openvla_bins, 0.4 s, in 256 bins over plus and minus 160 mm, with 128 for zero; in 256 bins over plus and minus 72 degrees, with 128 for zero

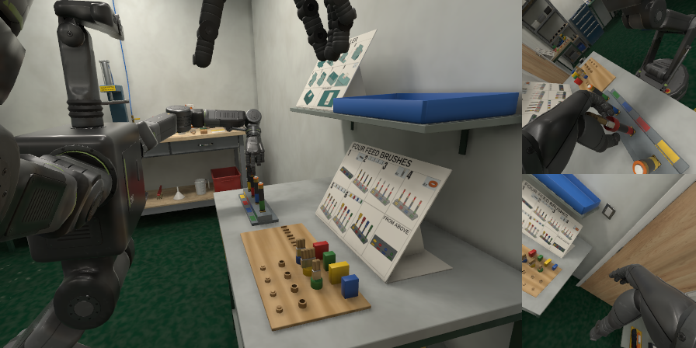R 5 -115 266, 7 96 28, 98 -13 18, 96, tips 15 -12 123, 21 106 124, 4 106 125, -13 107 122, -28 104 102. L -37 -14 1180, 6 96 29, -1 -29 96, 33, tips 15 -22 125, 23 -71 126, 7 -71 126, -10 -40 66, -22 -39 59. Base. Camera 462, -7 -96 -28

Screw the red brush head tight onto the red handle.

128 128 128 128 128 128 255 128 128 128 128 128 128 128 128 128 128 128 128 128 128 128 127 128 128 123 53 106 88 128 128 128 128 128 128 128 128 128 128 128 128 128 128 128 128 128 128
